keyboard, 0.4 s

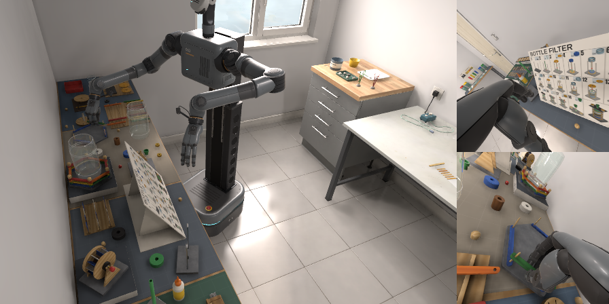R -741 1097 1682, -2 100 0, -13 0 -99, 4, tips 16 36 123, 24 57 125, 6 57 124, -13 42 57. L -121 871 1113, 1 100 0, 16 0 99, 96, tips 17 13 122, 29 -106 123, 6 -107 125, -18 -107 121. Base. Camera 1143, 3 61 80, 100 -6 0

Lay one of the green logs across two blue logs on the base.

R> f9 x4 ring 0 1 -1
